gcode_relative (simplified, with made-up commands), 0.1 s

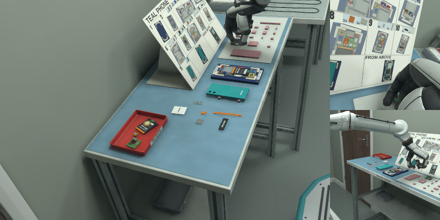R 636 -172 47, 10 13 -99, 73 -68 -1, 2, tips 24 49 154, 26 84 156, 9 62 105, -14 57 93, -31 55 84. Base. Camera 300 975 710, 41 -66 -63, -90 -41 -15

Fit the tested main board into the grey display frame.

G91 G1 X3.7 Y-12.3 Z0.1 A0.0 B-0.2 C4.1 S2.6
